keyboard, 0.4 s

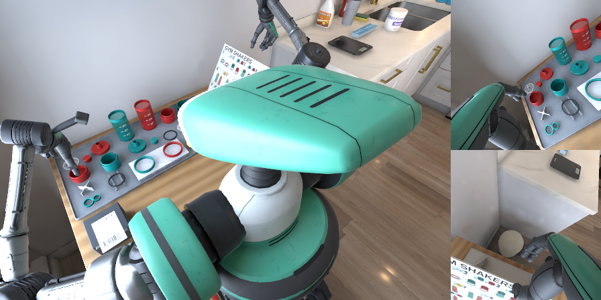R 138 473 1034, -42 91 -1, 77 35 54, 47, tips 15 16 124, 24 78 125, 6 78 125, -10 40 66, -22 39 59. L -463 514 420, -1 100 -1, 61 0 -79, 96, tips 15 12 123, 23 -106 124, 6 -106 125, -10 -40 66, -22 -39 60. Base. Camera 786, -1 75 66, 100 2 0

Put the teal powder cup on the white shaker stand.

R> a1 x1 L> a1 B 0 2 0.1
